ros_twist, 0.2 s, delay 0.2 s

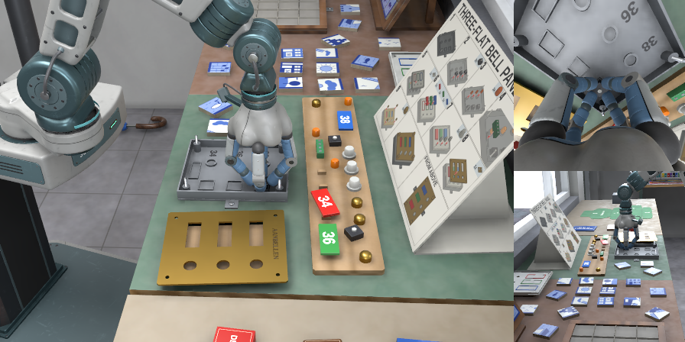R 550 -2 27, 0 0 -100, 96 29 0, 18, tips 0 -17 158, 18 0 157, 0 20 157, -19 0 157. Base. Camera 889 -867 725, -30 75 -59, 93 35 -3

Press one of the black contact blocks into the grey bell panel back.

twist: {linear: {x: 0.001, y: -0.001, z: -0.035}, angular: {x: 0.00, y: 0.00, z: 0.00}}
gripper: {position: 0.004}
thumb: {thumb_x: 0.000, thumb_y: 0.000, thumb_z: 0.000}
index: {index_x: 0.008, index_y: 0.000, index_z: 0.000}
middle: {middle_x: 0.000, middle_y: 0.000, middle_z: 0.000}
ring: {ring_x: 0.000, ring_y: 0.000, ring_z: 0.000}
cmd_vel: {linear: {x: 0.000, y: 0.000}, angular: {z: 0.00}}
